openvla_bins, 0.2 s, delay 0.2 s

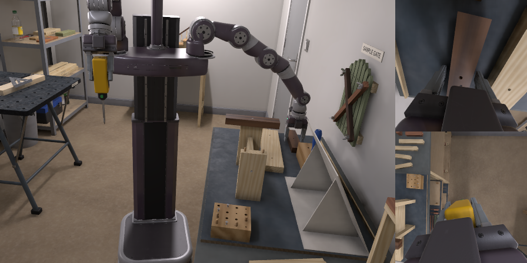R -295 -167 1028, 1 100 3, -99 1 -15, 46. L 484 40 1698, -6 91 40, -99 -9 6, 69. Base. Camera 1572, 6 -91 -41

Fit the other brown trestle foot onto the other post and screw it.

128 128 128 128 128 128 98 128 128 128 128 128 128 187 128 128 128
